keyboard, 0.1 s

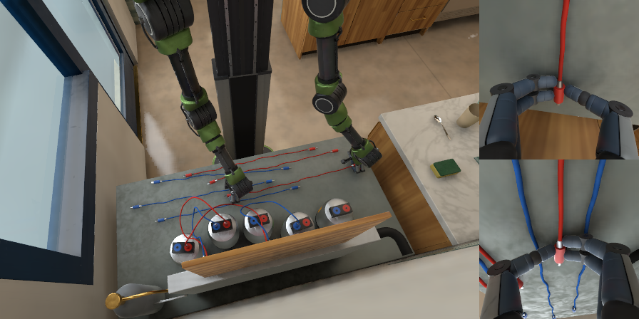R -77 1249 443, -16 98 -11, 26 -7 -96, 9, tips 0 -13 129, 12 12 130, -12 13 131. L 552 1248 596, 19 98 -2, -25 7 96, 10, tips 0 15 129, 12 -11 131, -12 -14 131. Base. Camera 1250, -3 89 46, 100 3 0

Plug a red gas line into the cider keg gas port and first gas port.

R> x9 thumb 0 2 -2 index 0 -2 -2 middle 0 -2 -2 L> x10 thumb 0 -7 -4 index 0 4 -3 middle 0 6 -3
